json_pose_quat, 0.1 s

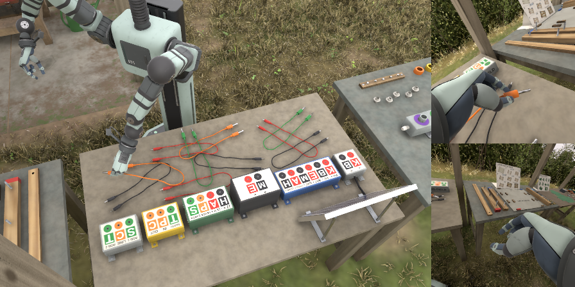R 351 -370 253, 6 54 -84, 99 -11 0, 14, tips 12 21 105, 13 58 105, 5 36 63, -9 34 56. L 554 115 95, 20 -44 -87, -91 -41 0, 2, tips 12 -29 104, 15 -49 105, 6 -38 53, -9 -36 47. Base. Camera 993 780 1238, -53 -25 -81, -43 90 0
{"right": {"position": [0.351, -0.370, 0.253], "rotation": [0.188, -0.717, -0.638, -0.209], "gripper": 0.014, "thumb": [0.012, 0.021, 0.105], "index": [0.013, 0.058, 0.105], "middle": [0.005, 0.036, 0.063], "ring": [-0.009, 0.034, 0.056]}, "left": {"position": [0.554, 0.115, 0.095], "rotation": [0.136, 0.814, -0.525, 0.211], "gripper": 0.002, "thumb": [0.012, -0.029, 0.104], "index": [0.015, -0.049, 0.105], "middle": [0.006, -0.038, 0.053], "ring": [-0.009, -0.036, 0.047]}, "base": [0.000, 0.000, 0.000]}

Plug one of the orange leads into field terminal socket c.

{"right": {"ring": [-0.009, 0.034, 0.055]}, "left": {"position": [0.564, 0.121, 0.111], "rotation": [0.115, 0.793, -0.577, 0.158], "gripper": 0.000, "thumb": [0.015, -0.047, 0.097], "index": [0.017, -0.032, 0.097]}}
